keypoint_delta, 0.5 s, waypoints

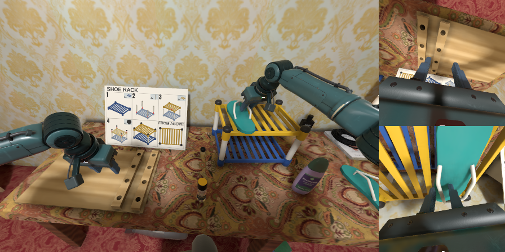R 245 334 572, -14 88 45, -96 -1 -28, 30. L -260 403 306, 2 97 26, -100 0 7, 50. Base. Camera 566, 0 60 80, 100 0 0

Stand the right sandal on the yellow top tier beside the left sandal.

R530440460508500502492500498 L501501499495499501504499501 B500500501
